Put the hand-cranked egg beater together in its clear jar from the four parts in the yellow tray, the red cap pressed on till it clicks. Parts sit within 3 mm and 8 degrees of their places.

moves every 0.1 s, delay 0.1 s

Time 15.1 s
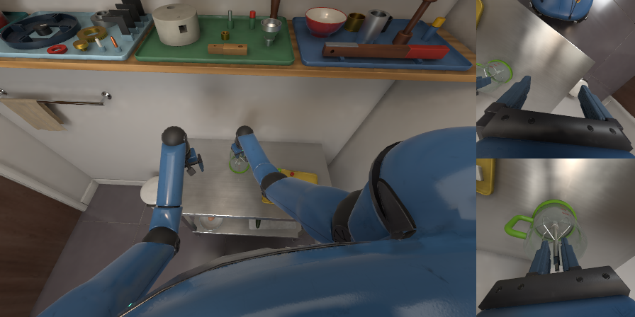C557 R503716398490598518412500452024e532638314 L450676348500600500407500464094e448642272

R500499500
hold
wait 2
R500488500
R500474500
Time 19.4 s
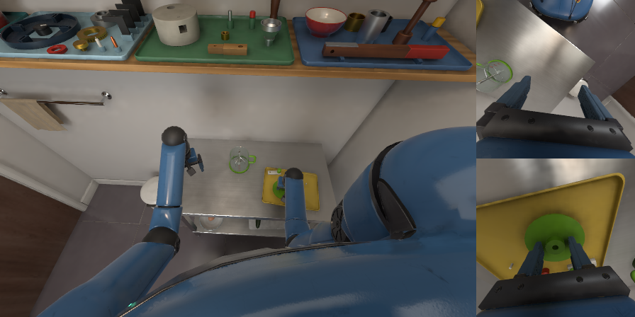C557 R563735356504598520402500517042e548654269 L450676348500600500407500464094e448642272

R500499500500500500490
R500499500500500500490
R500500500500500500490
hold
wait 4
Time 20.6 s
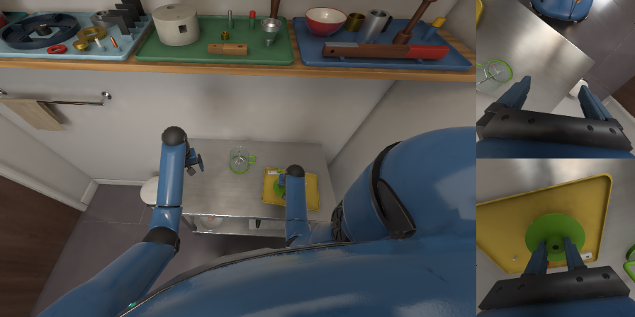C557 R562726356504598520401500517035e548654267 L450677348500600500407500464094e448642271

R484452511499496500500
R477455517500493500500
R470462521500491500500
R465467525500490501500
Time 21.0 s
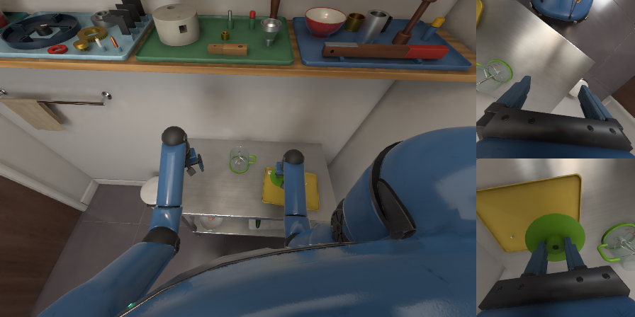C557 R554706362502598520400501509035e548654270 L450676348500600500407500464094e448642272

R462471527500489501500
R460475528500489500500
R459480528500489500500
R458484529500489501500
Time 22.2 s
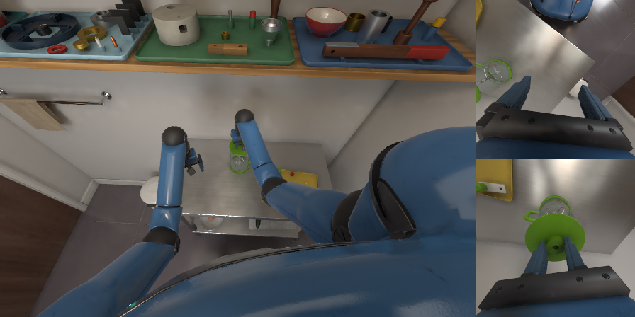C557 R503692397494598518405500469035e533640310 L450677348500600500407500464094e448642271

R499508500
hold
hold
hold
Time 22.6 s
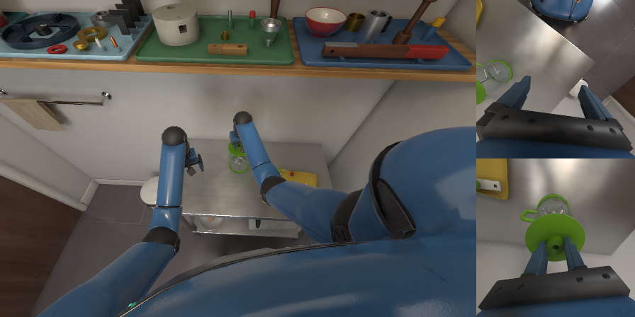C557 R502695398494598519405500468035e532640311 L450676348500600500407500464094e448642272

hold
R501507500
R501514499
R501517499
R501517500
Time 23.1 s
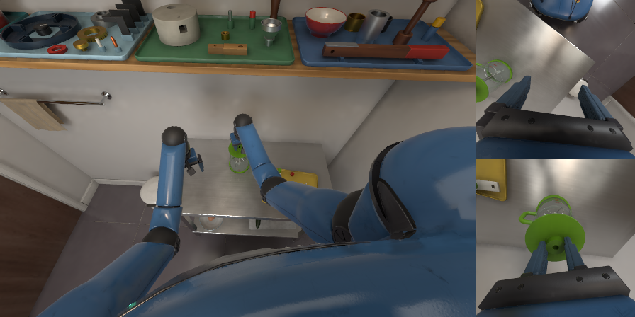C557 R503699398494598519405500468035e532640311 L450676348500600500407500464094e448642272

R500517500
R500516500
R500513499
R500510499
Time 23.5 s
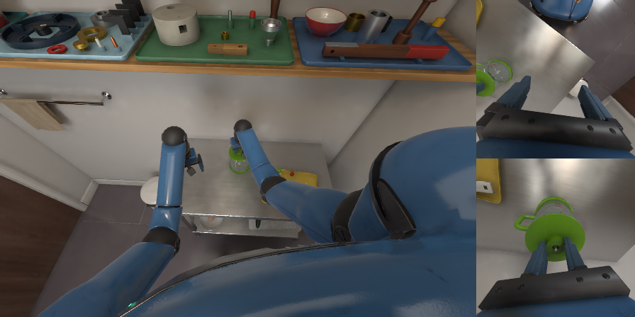C557 R503707398494598519405500468035e532640311 L450676348500600500407500464094e448642271

R500508499
R500507500
hold
hold
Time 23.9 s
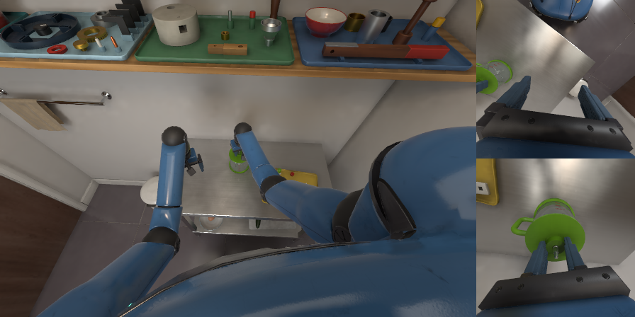C557 R503710398494598519405500468035e532639312 L450676348500600500407500464094e448642272

R500500500
hold
R500500500500500500514
hold
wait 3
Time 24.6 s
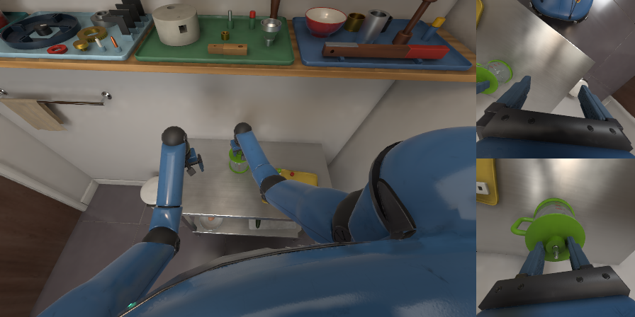C557 R503711398494598519405500468049e532639312 L450676348500600500407500464094e448642272

hold
R500487499
R502473499
R512467497500499500500
R524469494500498500493
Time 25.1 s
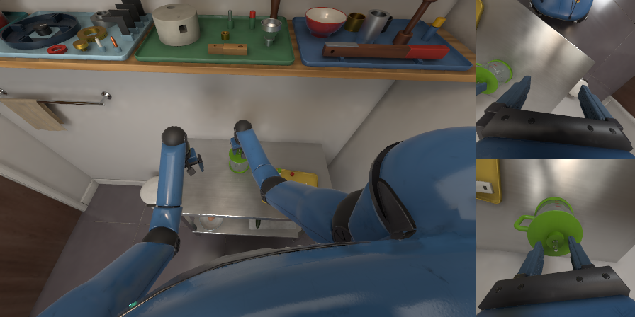C557 R503705398494598519405500468049e532640311 L450677348500600500407500464094e448642271

R537481491499498500500
R548495489499497500500
R552505488500496500500
R551510487500497500500
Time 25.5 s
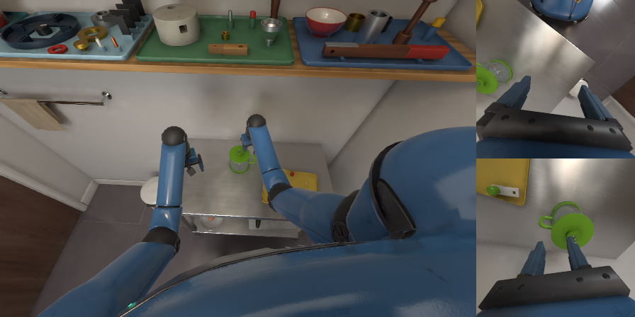C557 R518696394493598519407500464042e539644305 L450676348500600500407500464094e448642272

R549514487500497500500
R547518487500497500500
R545522487500497499500
R544525488500497499500
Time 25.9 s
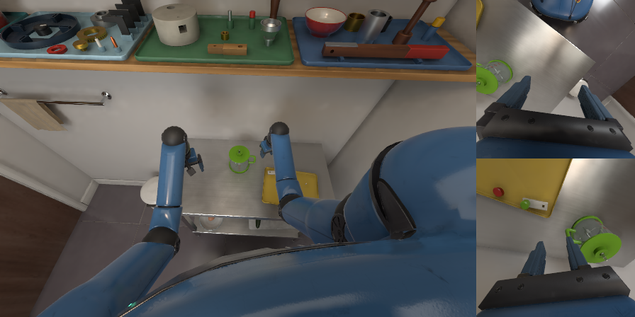C557 R540702389491598518409499460042e547648298 L450676348500600500407500464094e448642272

R540529489500497500500
R533534490
R520532494500499499500
R509525497
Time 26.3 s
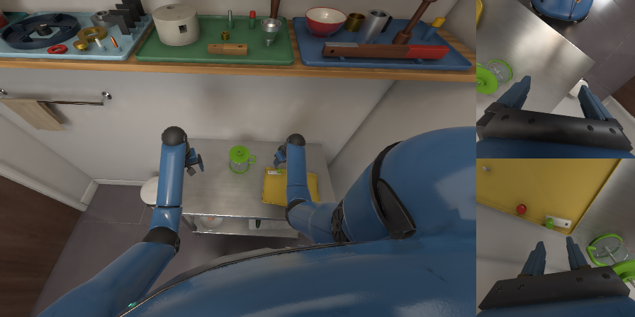C557 R558715384490598518410499456042e552649295 L450676348500600500407500464094e448642272

R503512499
R500503500
hold
hold
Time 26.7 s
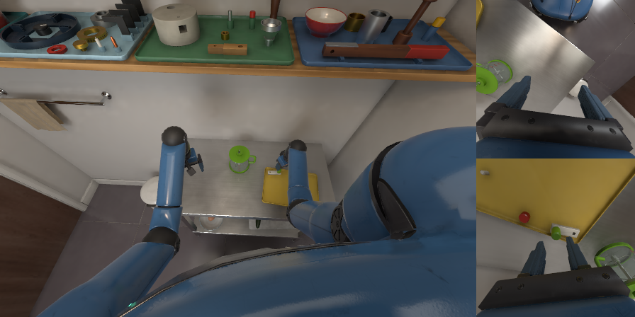C557 R560722383491598518411500455042e553649295 L450677348500600500407500464094e448642271

R499507500
R498516500
R498521500
R499522500
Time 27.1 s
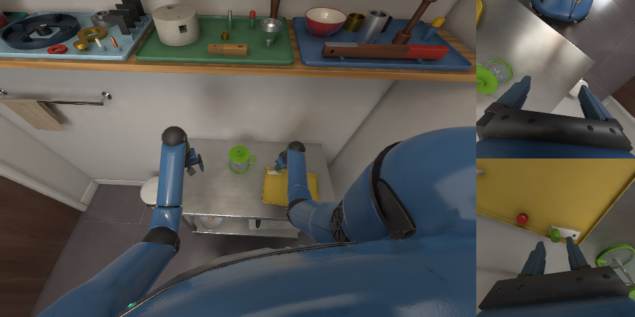C557 R560726383491598518410500455042e553648296 L450676348500600500407500464094e448642272

R499518500
R500513499
R500507499
hold
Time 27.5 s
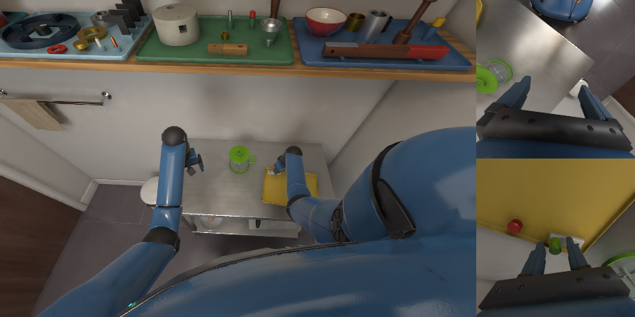C557 R559734383491598518410500455042e553647299 L450676348500600500407500464094e448642271

hold
R500499500500500500460
R500499500500500500460
R500499500500500500460
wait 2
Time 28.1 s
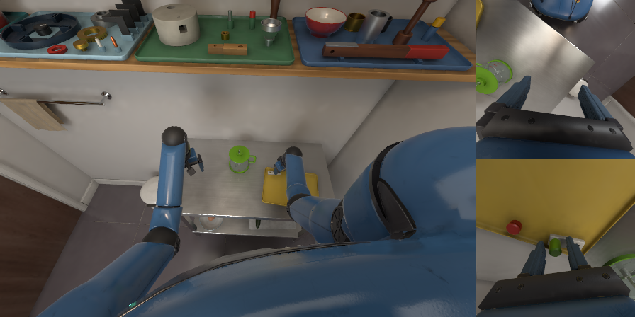C557 R559735383491598518410500455042e553647299 L450676348500600500407500464094e448642272

R500500500500500500471
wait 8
R500501500
hold
hold
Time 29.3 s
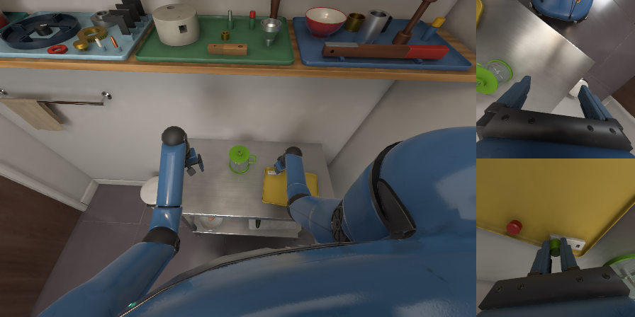C557 R559735383491598518410500455021e553647300 L450676348500600500407500464094e448642272

R501488500
R500473500
R499459500
R498451499500501500500
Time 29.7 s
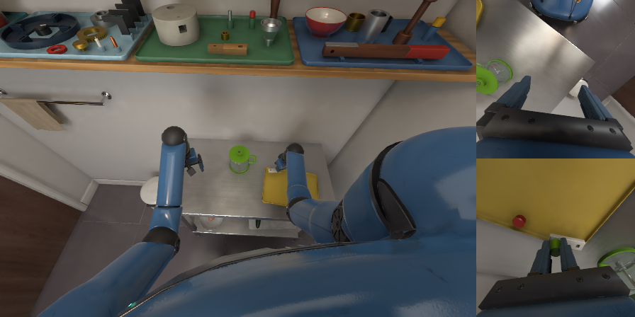C557 R559727383491598518410500455021e553648297 L450677348500600500407500464094e448642271

R495447500500503500500
R491447501500504499500
R485450503500507499500
R477456505501511499500
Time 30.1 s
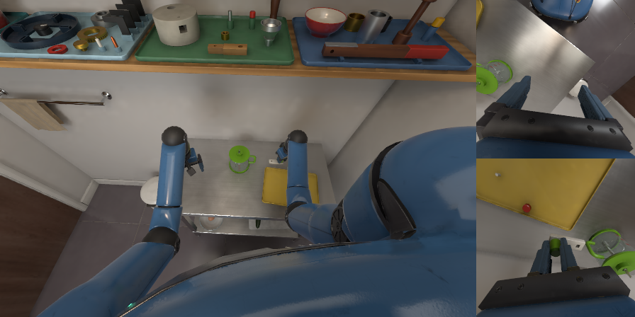C557 R557703384493598519408502460021e551650293 L450676348500600500407500464094e448642272

R467466507502515498500
R459478508502517497500
R453486508501518497500
R450491508501517497500
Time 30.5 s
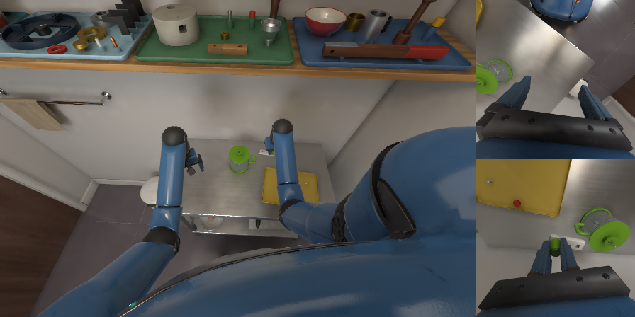C557 R541690387502597522402506483021e546649295 L450676348500600500407500464094e448642272

R449496509501516497500
R450499509501515497500
R459502507501512498500
R470506504501509499500
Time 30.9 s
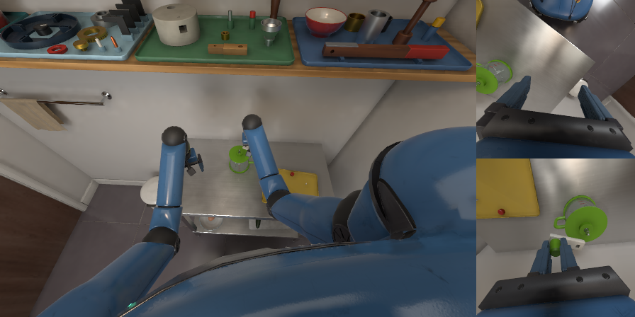C557 R519689390513597522401511507021e537646301 L450676348500600500407500464094e448642272

R483510502501505500500
R493512500
R498508500500500500500
hold
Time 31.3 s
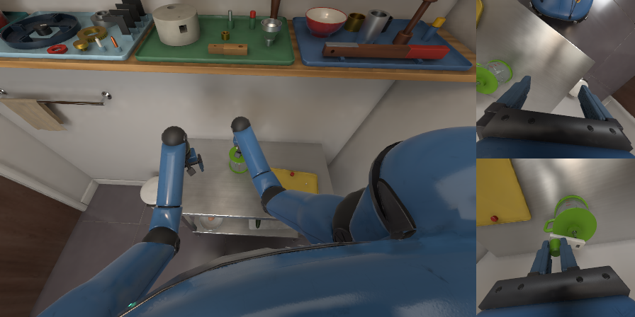C557 R512694391515596522402512514021e532644304 L450676348500600500407500464094e448642272

hold
hold
hold
hold
R501499499
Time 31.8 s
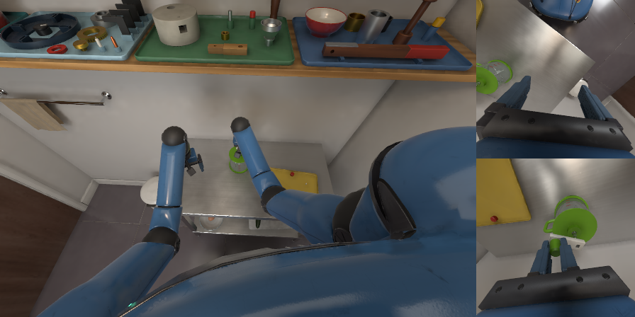C557 R512694391515596522402512514021e532644304 L450677348500600500407500464094e448642271

hold
hold
hold
R500501499
R500503499
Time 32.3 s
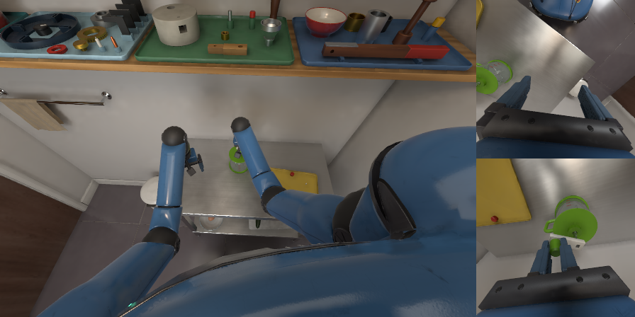C557 R512694391515596522402512514021e532644304 L450676348500600500407500464094e448642272

R500504499
R500504499501501500500
R500505499
R500505500
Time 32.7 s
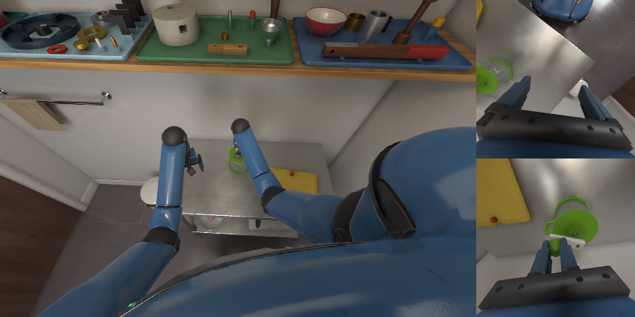C557 R512695391515596522402512514021e532644303 L450676348500600500407500464094e448642272

R500505500
R499504500
R499504499
R499505499
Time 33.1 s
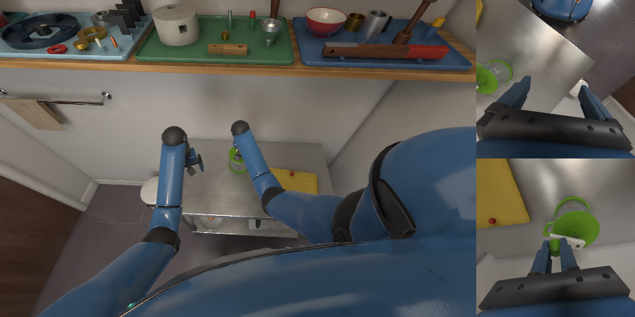C557 R512698391515596522402512515021e532644303 L450676348500600500407500464094e448642272

R500505499499500501500
R500504500499500502500
R501504501500500503500
R501504501500500504500
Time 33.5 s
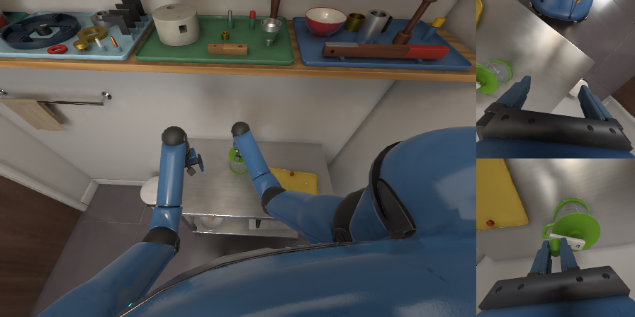C557 R512700391514597521402511515021e533644304 L450676348500600500407500464094e448642272

R501504500499500505500
R501504500499500505500
R502504500499500504500
R502504500499500504500
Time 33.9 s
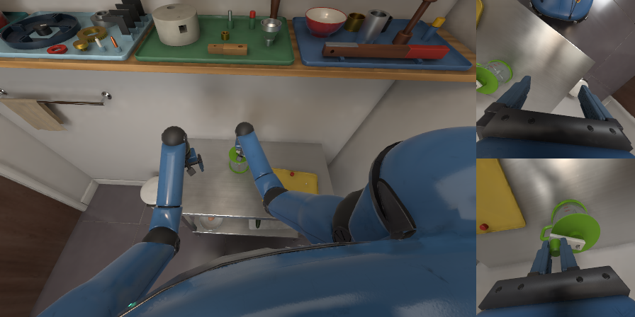C557 R512702391507598520401504515021e534644303 L450676348500600500407500464094e448642272

R501503500500500504500
hold
R500500500
hold
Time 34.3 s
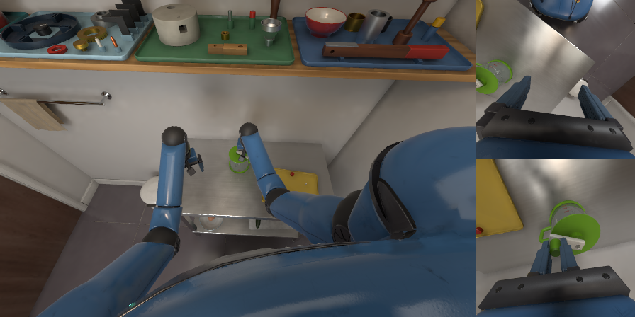C557 R513703391502598520401499515021e536645303 L450676348500600500407500464094e448642272

hold
hold
R500500500499500500514
hold
hold
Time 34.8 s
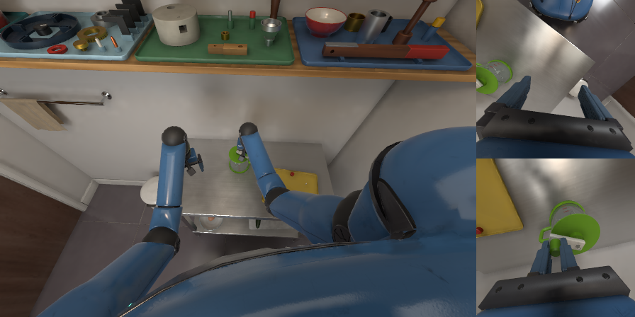C557 R513703391502598519401499515021e535645304 L450676348500600500407500464094e448642272

hold
hold
hold
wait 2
R500487500
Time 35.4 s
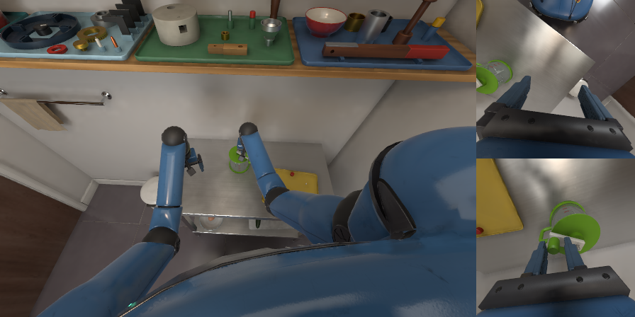C557 R513703391502598519401500515035e535644304 L450676348500600500407500464094e448642272

R502475500500500500503
R515472501
R529476501
R541489499
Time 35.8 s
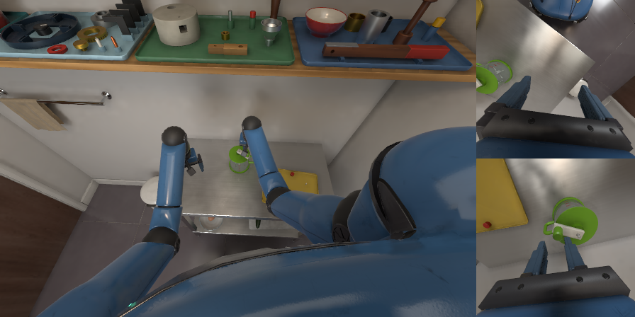C557 R518693392502598519401500515038e537645304 L450677348500600500407500464094e448642272

R548503497
R549513494
R547517492
R545520490500500499500
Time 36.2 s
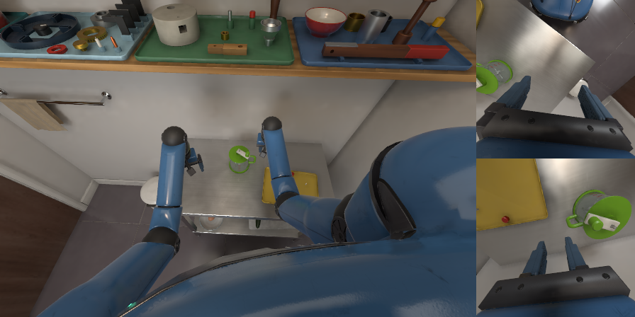C557 R538696390502598519401499515038e543647300 L450676348500600500407500464094e448642271

R544521489
R544522488
R544522488
R544523488
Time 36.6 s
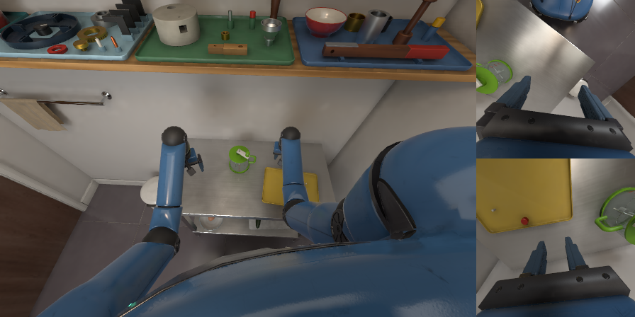C557 R558705385502598519401500514038e550649295 L450676348500600500407500464094e448642272

R543524489
R538529490
R532533492
R519530495
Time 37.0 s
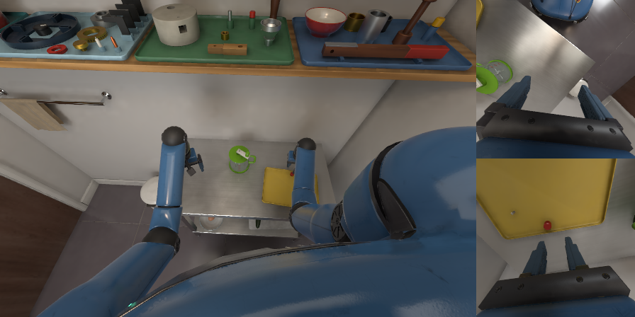C557 R576718381502598519401500514038e554650293 L450676348500600500407500464094e448642272

R508523498
R502512499
hold
hold
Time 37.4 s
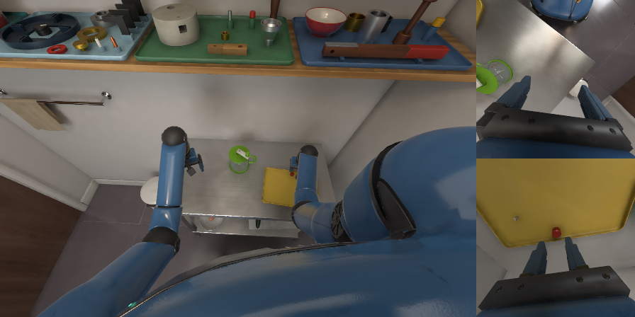C557 R580726379503598519401500514038e556649294 L450676348500600500407500464094e448642271

R500499500
R500501500
R499507501
R498514501501501500500
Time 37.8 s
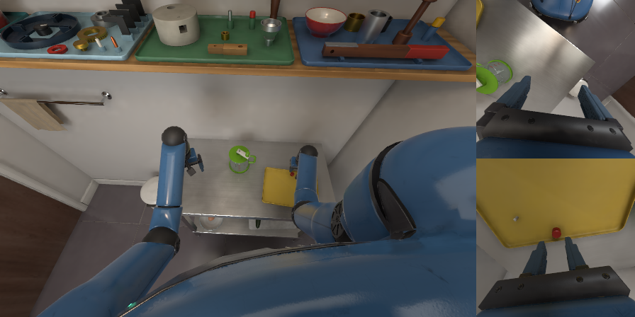C557 R580727380503598519401500515038e556649294 L450676348500600500407500464094e448642272

R498520501
R498522500500501500500
R499518500
R500512500
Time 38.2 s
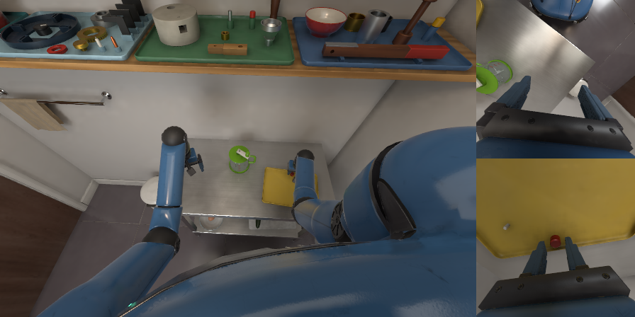C557 R579736380503598519401500516038e557648297 L450676348500600500407500464094e448642272

R500506500
R500501500
hold
hold
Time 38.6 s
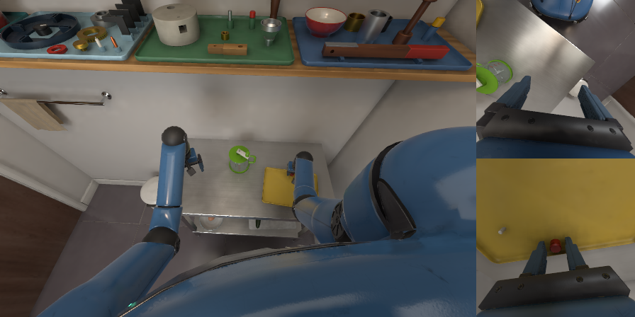C557 R579738380503598520401500516038e557647299 L450676348500600500407500464094e448642272

R500499500500500500462
hold
hold
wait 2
R500500499
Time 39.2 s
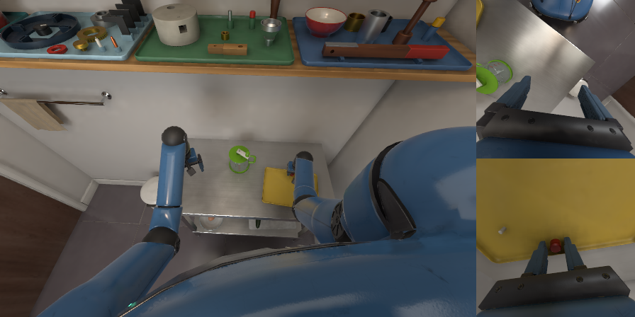C557 R579738380503598520401500516027e557647298 L450676348500600500407500464094e448642272

hold
hold
R500500500
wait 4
R500501501
hold
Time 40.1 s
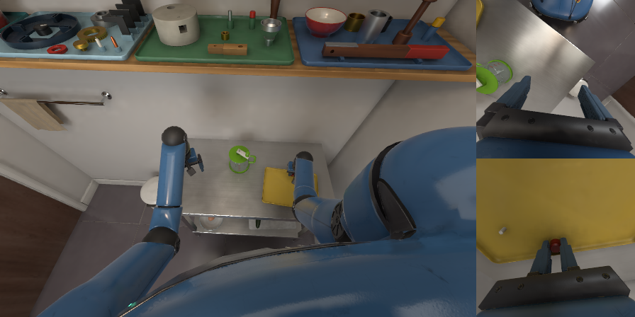C557 R579738380503598520401500516021e557647299 L450676348500600500407500464094e448642272

hold
hold
R500489500
R499476500
